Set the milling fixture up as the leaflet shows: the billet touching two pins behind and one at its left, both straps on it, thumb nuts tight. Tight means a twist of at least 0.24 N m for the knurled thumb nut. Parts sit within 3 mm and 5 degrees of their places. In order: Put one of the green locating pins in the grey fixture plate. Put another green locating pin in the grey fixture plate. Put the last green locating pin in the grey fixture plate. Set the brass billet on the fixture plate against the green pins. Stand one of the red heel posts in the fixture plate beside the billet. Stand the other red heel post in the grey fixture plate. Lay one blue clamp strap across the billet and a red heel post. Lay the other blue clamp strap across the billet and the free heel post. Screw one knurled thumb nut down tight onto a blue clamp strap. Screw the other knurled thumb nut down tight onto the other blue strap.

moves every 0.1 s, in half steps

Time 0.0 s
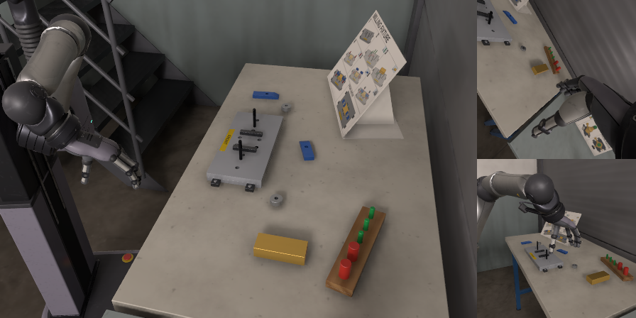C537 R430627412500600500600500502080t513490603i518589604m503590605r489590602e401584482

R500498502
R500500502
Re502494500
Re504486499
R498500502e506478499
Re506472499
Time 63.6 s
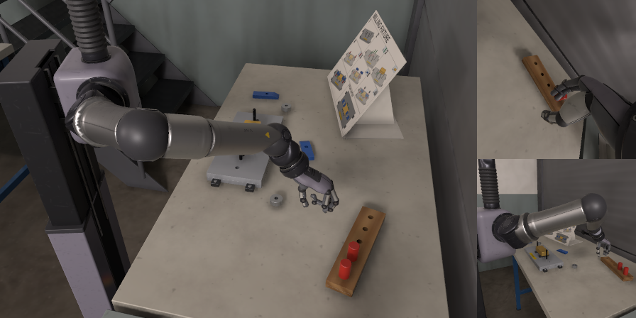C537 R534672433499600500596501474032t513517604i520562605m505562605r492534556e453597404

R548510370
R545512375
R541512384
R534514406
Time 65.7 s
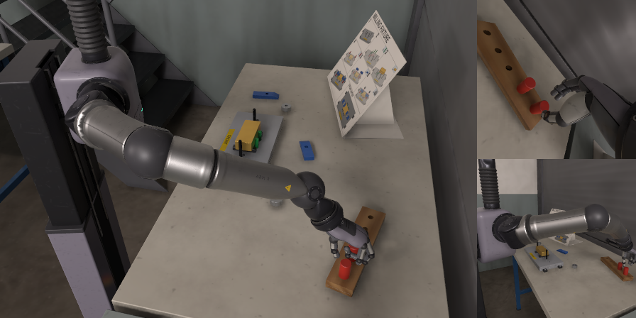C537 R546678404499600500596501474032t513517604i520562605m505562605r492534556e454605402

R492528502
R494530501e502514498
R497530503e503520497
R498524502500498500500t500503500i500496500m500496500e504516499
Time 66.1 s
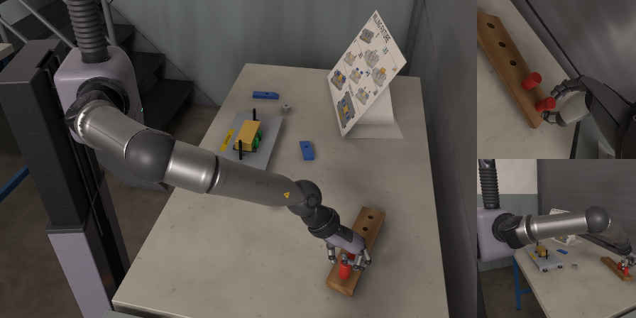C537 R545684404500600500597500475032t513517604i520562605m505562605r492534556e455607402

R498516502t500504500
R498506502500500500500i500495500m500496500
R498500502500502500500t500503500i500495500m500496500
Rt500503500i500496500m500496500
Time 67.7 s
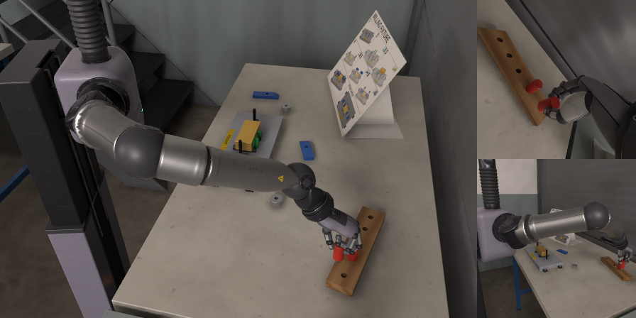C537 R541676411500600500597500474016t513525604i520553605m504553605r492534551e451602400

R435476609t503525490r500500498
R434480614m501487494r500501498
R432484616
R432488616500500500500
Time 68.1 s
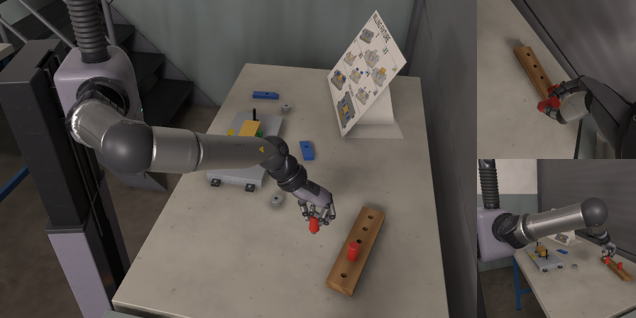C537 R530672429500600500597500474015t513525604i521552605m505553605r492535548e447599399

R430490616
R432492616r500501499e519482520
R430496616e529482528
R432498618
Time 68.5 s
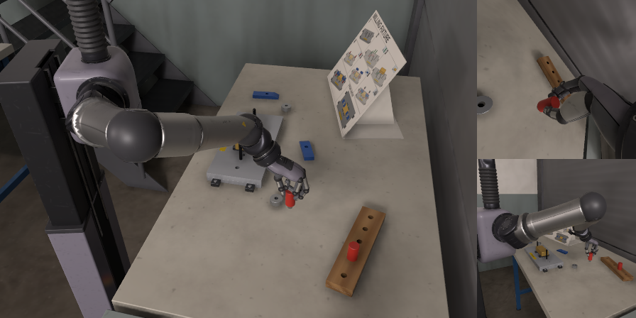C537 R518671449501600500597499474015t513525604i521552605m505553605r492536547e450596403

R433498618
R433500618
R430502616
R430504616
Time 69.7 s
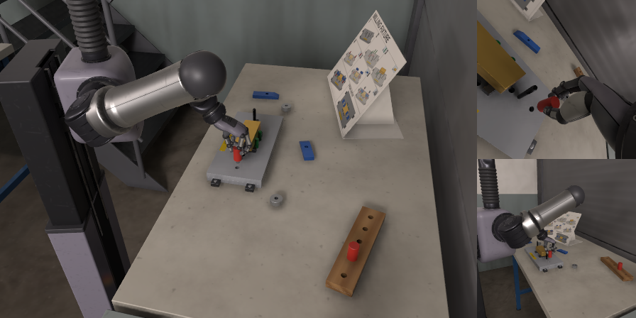C537 R488677499500600500597500474015t513525604i521552605m505553605r492536547e475591444

R493520506
R496512501
R498504502
hold
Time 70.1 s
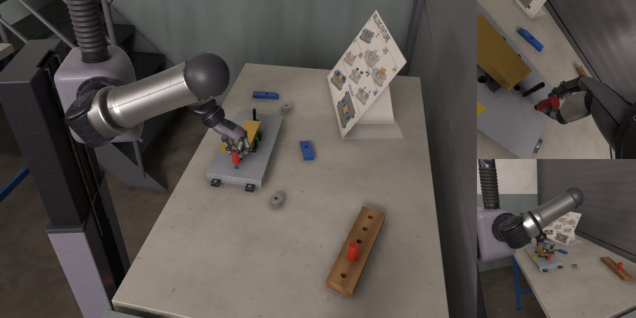C537 R487680500500600500597500474015t513525604i521552605m505553605r492536547e476593446

hold
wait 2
Ri497485494m499487494
R500498500
R500500500
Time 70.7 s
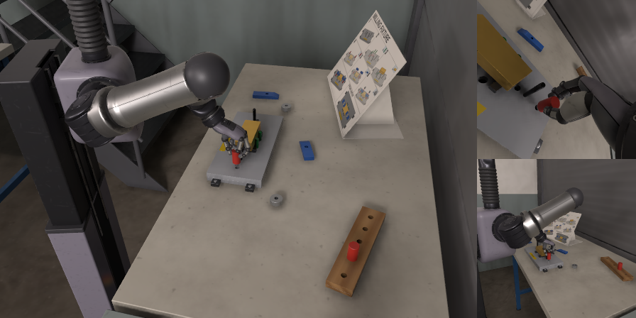C537 R487680500500600500597500474015t513525604i521552605m505553605r492536547e476593446

hold
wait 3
R498500500
R498504502
R498508502
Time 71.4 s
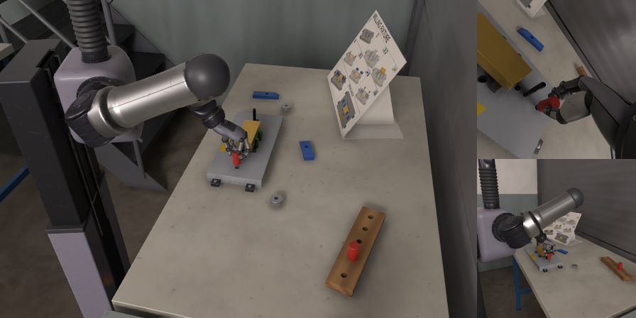C537 R487681500500600500597500474015t513525604i521552605m505553605r492536547e476593446

R500510502
R500512500
R500512500
R498512500
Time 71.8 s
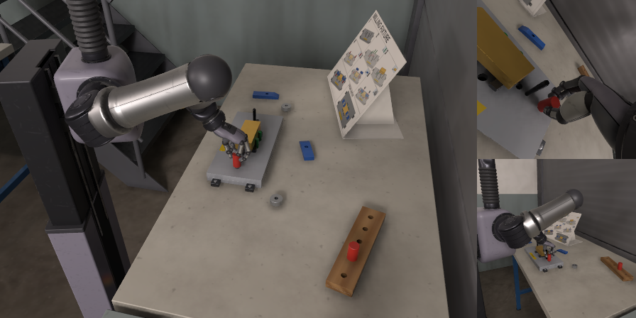C537 R487683500500600500597500474015t513525604i521552605m505553605r492536547e477594447

R498512502t504525490i496485494
R498510502
hold
R498502500
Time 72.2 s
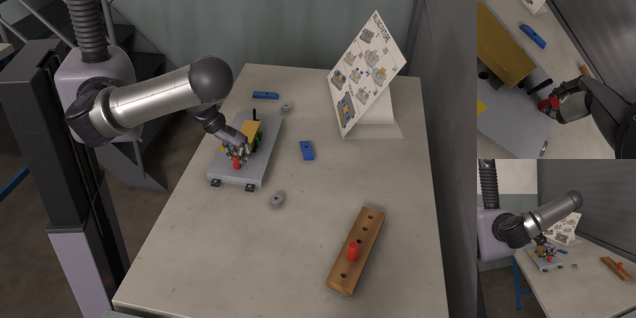C537 R487685500500600500597500474015t514524604i520552605m504553605r492536547e478596448

hold
hold
R498500500t501521492i498488495m500491496
R498502502t500508498i499495499m500496499
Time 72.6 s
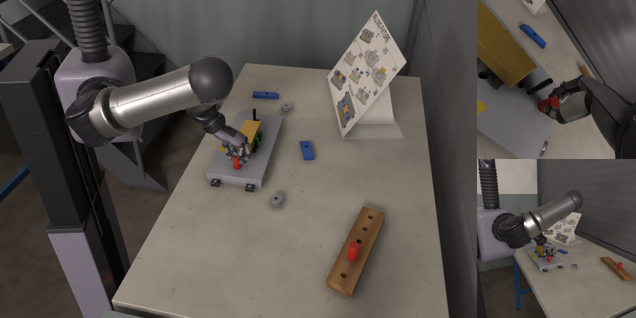C537 R487685500500600500597500474016t514524604i519553605m504553605r492536547e478596448

Rt500499500i500501500m500501500
R498496500t500498500i500502500m500502500
R498480500t500497500i500503500m500503500
R498460500t500496500i500503500m500504500
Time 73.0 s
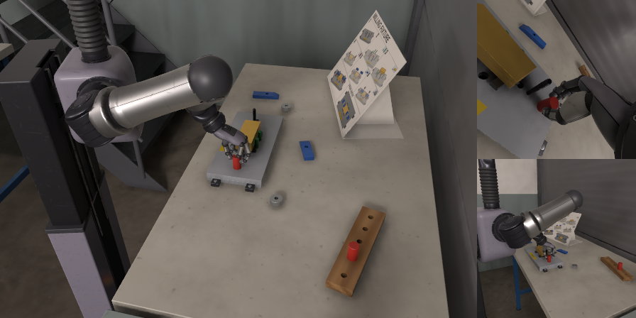C537 R487683500500600500597500474022t514522604i520556605m504556605r492536547e477595447

R500448500t499493500i500507500m501507500r500499503
R505444495t499495500r500498505
R519452475t499497500i500504500r500498506e476476450
R536460453500498500500r500499505
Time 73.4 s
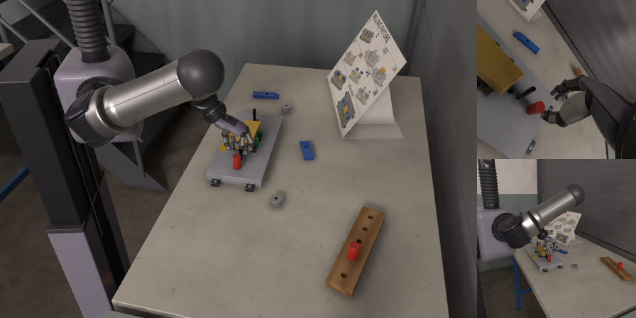C537 R489675498500600500597500474033t513516604i520562605m505562605r492534553e474590443

R555470426500496500500
R569476406500494500500r500500502
R577482396500494500500
R580486392500494500500e441516394
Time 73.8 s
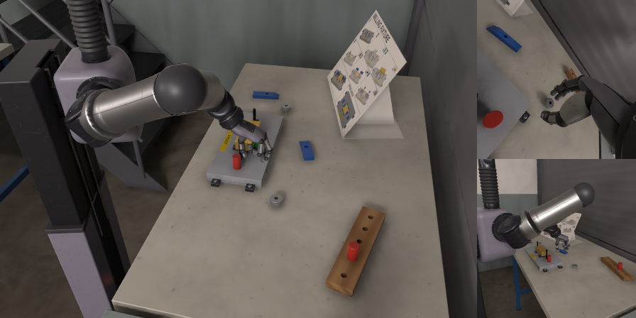C537 R501671482500600500597500478033t513516604i520562605m505562605r492534555e466588425

R582488391500494500500e442522407
R582490391500494498500e444526418
R582494391500494498500e452526435
R582496391498494498500e459526446
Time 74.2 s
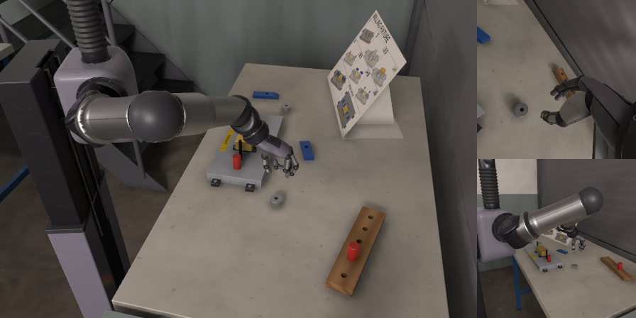C537 R516670463500600501598500481033t513516604i520562605m505562605r492534555e457592410

R582498391498494500500
R580500392500494500500
R582502391500494498500
R582504391500494498500
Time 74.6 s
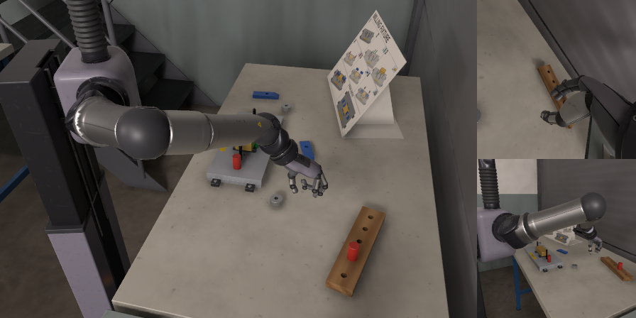C537 R530670445500600500599500485033t513516604i520562605m505562605r492534555e453596404

R582506391500494498500
R580508394500494498500
R577510398500494498500e521530503
R571514406498494498500e526536506
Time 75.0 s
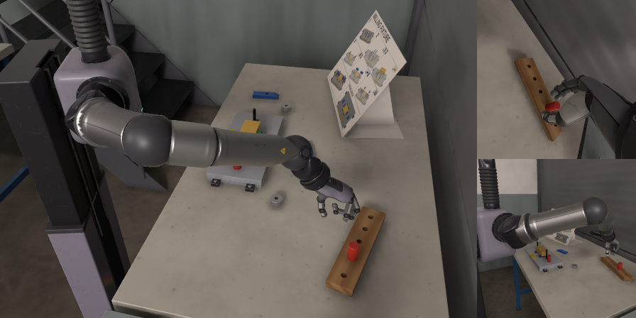C537 R544672427500600501599500488033t513516604i520562605m505562605r492534555e455600404

R556516424
R542518443498496498500
R527520465
R514520480
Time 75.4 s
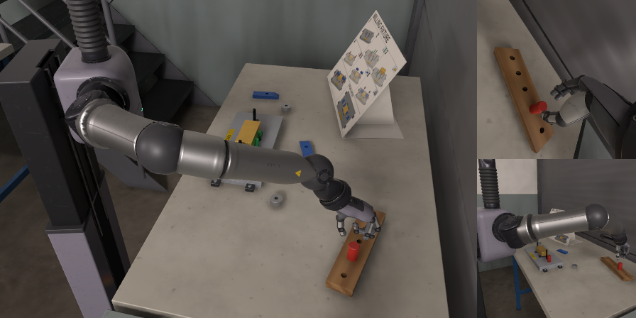C537 R552675417500600500600500491033t513516604i520562605m505562605r492534555e459605406

R505514493
R500506498500500500500
hold
hold
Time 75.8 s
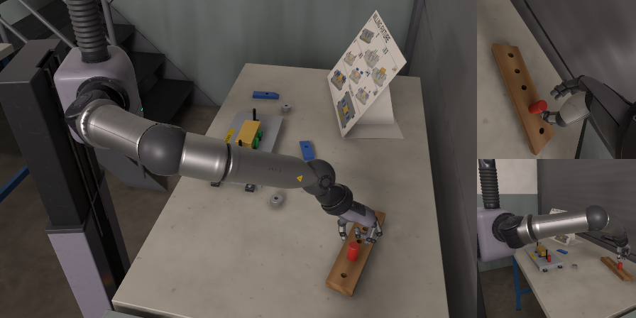C537 R552677416500600500600500491033t513516604i520562605m505562605r492534555e460607406

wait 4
R499498504
hold
hold
hold
R497508503
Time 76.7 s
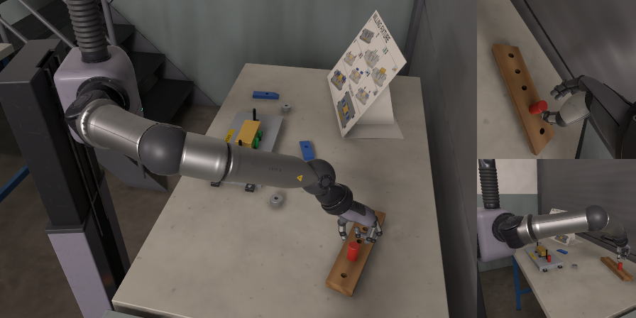C537 R552677416500600500600500491033t513516604i520562605m505562605r492534555e460607406

R495518503
R495532503500498500500
R494540501
R496538501
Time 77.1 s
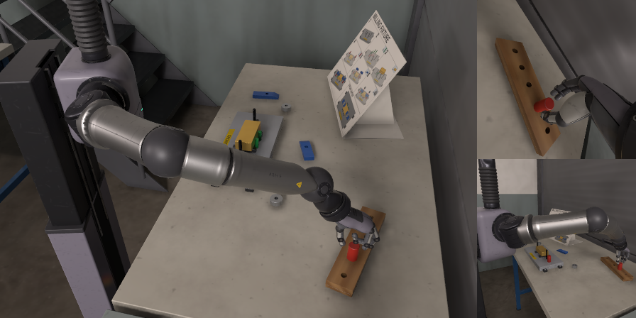C537 R552682416500600500600500491033t513516604i520562605m505562605r492534555e460608407

R498530502500498500500t499503501i500495500m500495500
R498518502t499504501i500494500
R498506502500500500500t500505500m500495500
R498500500500502498500t500506500i500494500m500494500
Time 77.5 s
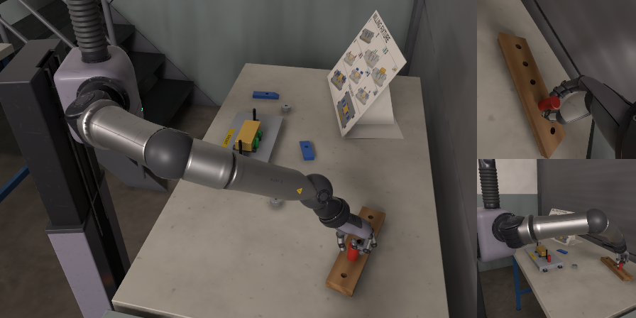C537 R552686416500600500600500492024t513520605i520557606m505557606r492534555e461610407

Rt500506500i500494500m500494500
Rt500505500i500499500m500494500
Rt500504499i500497499m500497499
Rt501515495i499492497m500493496r500500499
Rt502520493i498488496m500490495r500500497
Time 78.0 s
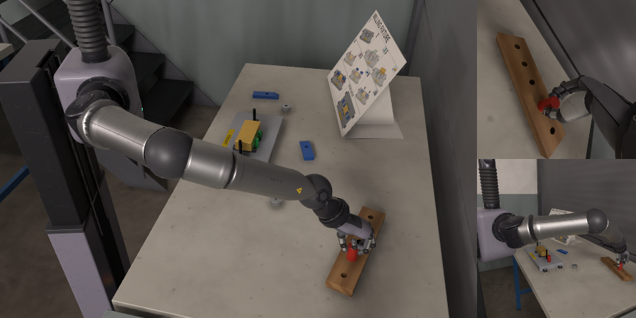C537 R552686416501600500600500491017t513524604i520554605m505554605r492534555e461610407

R497492503
R498478502500500502500t502519494i498488497m500490496
R498466502r500500498
R498460502t502521492i498488496m499489495r500500498
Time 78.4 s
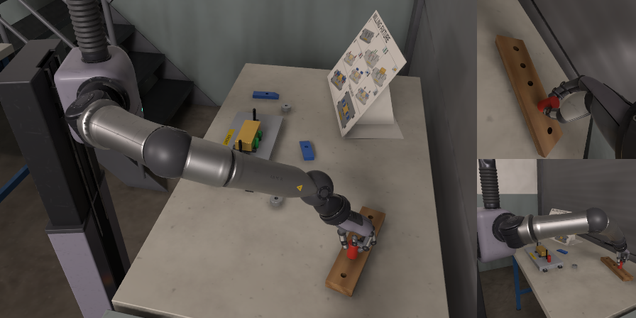C537 R552683416500600500600500491016t513524605i520553606m505553605r492534552e461609407

R497460503r500500498
R497466503t503524491i498487495m499488495r500500498
R498474502t503526489i498486494m500487494r500500498
Rt503527488i498485494r500501498
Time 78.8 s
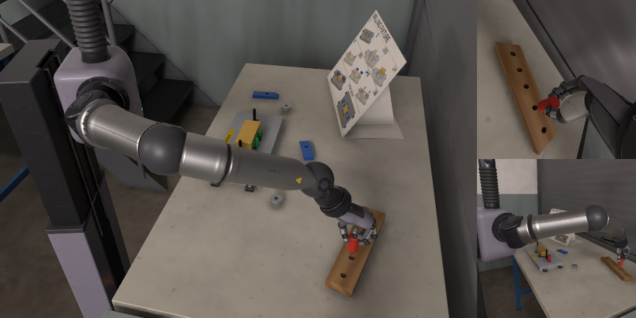C537 R552678416500600500600500491016t513524604i520553605m504553605r492534549e460606406

hold
Rt503527489
hold
Rr500501499
hold
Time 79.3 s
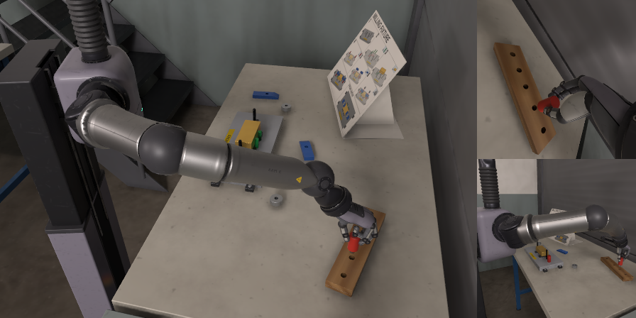C537 R552678416500600500600501491015t513524604i521553605m505553605r492535548e460606406

B499505498
B496515493
B494526488
B492536484
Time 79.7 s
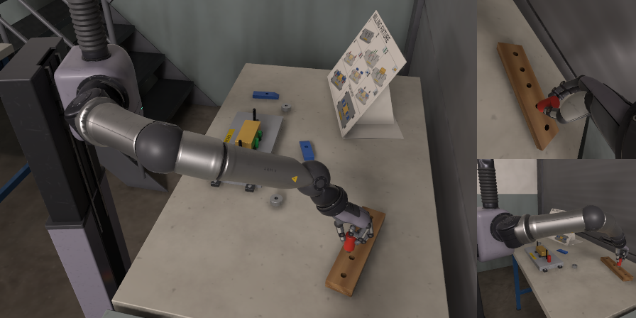C537 R549678418499600501599501489015t513524604i521553605m505553605r492536547e456606411

B491545480
B489553477
B488558474
B487562472
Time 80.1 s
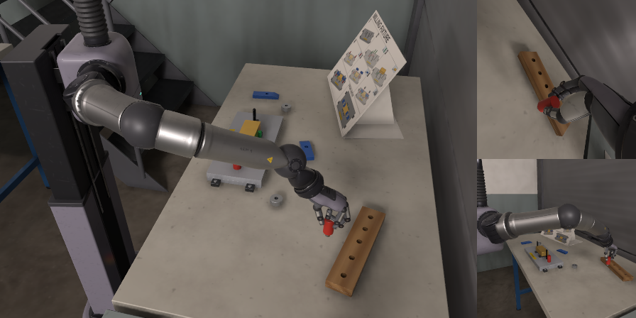C537 R539678431499600500598501483015t513524604i521553605m505553605r492536547e446606429

B486564471
B486565471
B487564471
B488561472
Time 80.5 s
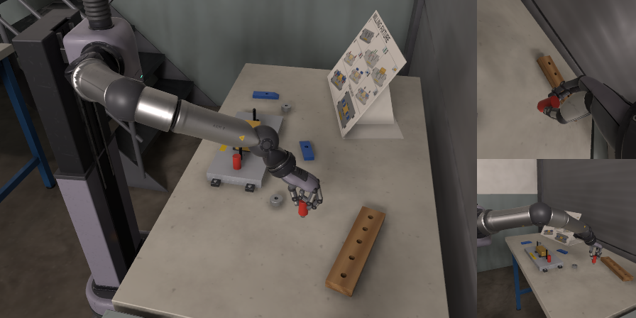C537 R526678447500600500597500474015t513524604i521553605m505553605r492536547e434606453

B489556475
B490549478
B491541481
B493532485
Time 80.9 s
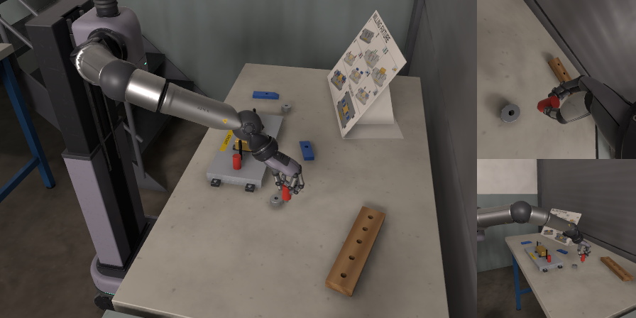C537 R518678460500600500595500467015t513524604i521553605m505553605r492536547e426606472

B495522490
B497511495
hold
hold
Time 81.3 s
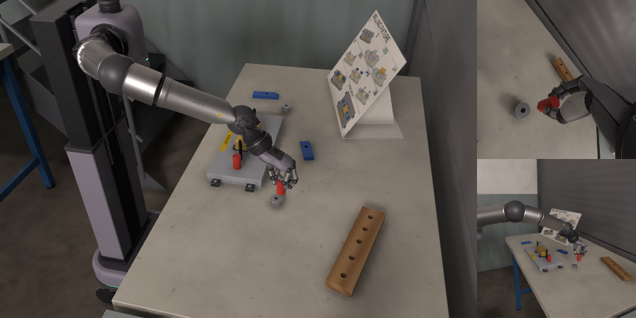C537 R516678463500600500594500465015t513524604i521553605m505553605r492536547e424606477

hold
hold
hold
hold
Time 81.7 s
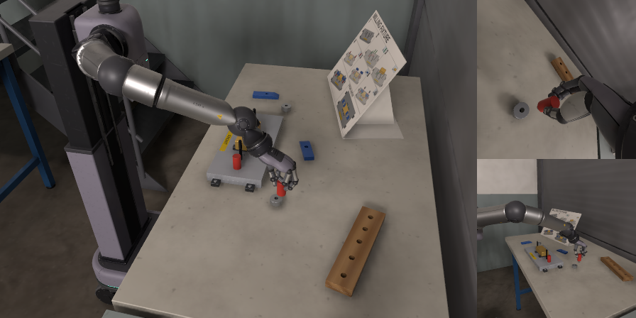C537 R516678463500600500594500466015t513524604i521553605m505553605r492536547e424606477

hold
R499494503
R498478510500498500500
R496460522499494498500
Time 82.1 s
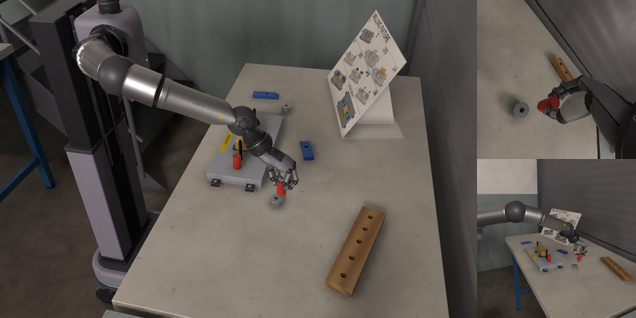C537 R516677463500600501594501466015t513524604i521553605m505553605r492536547e424606477

R492444549499486498500
R489436578499478498500
R486440607500472500500
R486448623500468500500t504527488i496484494r499501499e480472501
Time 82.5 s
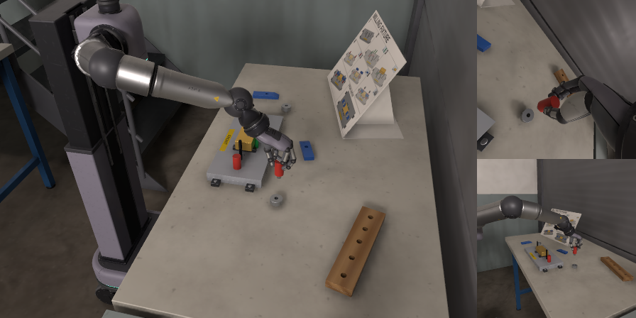C537 R515668474501600500597499476015t513524604i521553605m505553605r492536547e420600477

R484458633500464500500e488478502
R485468637500462500500e496482505
R484476640500462500500
R484484640501462502500
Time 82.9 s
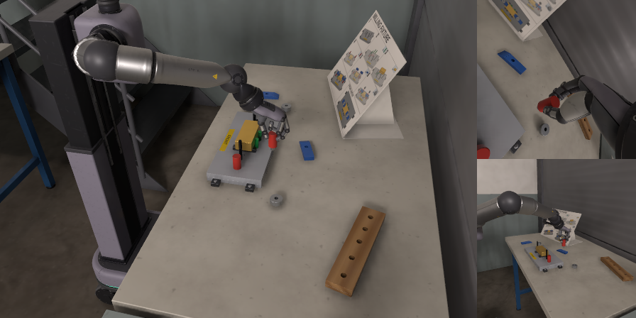C537 R512662497501600500600499498016t514525604i519554606m504553605r491536546e419596478

R484488640501460502500
R484494640501460502500e530484523
R484496640500460500500t502526489e534486525
R483498643500462500500e540488529
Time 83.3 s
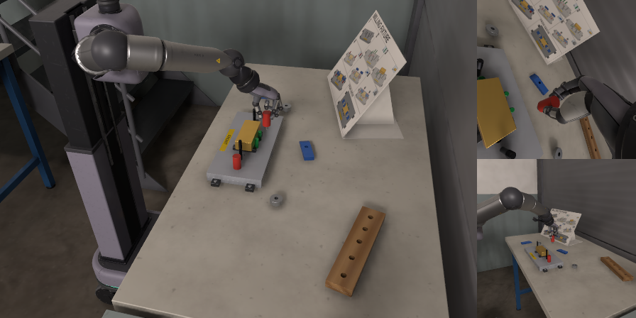C537 R509661520500600500598500521016t514525604i518554606m504553605r491536546e424593482

R483498643500462500500
R485498642500462500500
R485498639502462499500
R483500631502462499500t501526489
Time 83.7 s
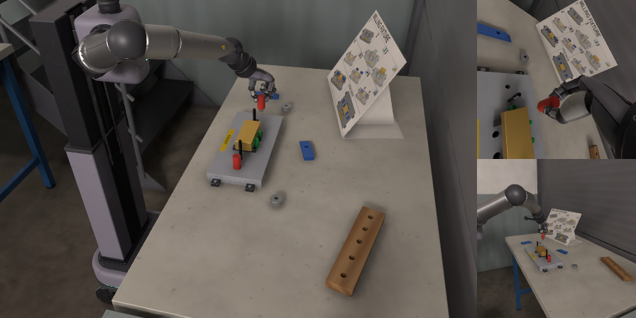C537 R506661544500600500591500542016t514525604i518554606m504553605r491536546e432590489

R486506605502470499500e542500537
R489516574500480500500e535508527
R493544547500488500500
R495568534500490500500
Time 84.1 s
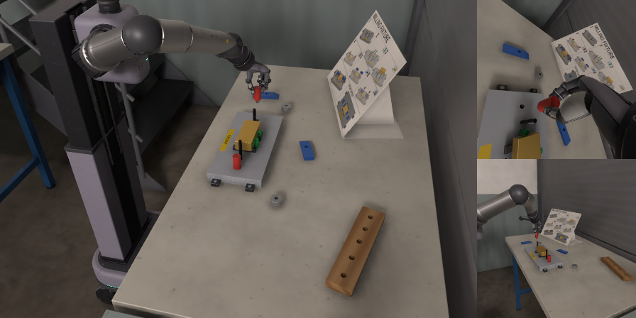C537 R504664559500600500584500555016t513525604i518554606m504553605r491536546e439591495

R496578522
R499572514
R498556505t500526490i499483494
R497540504
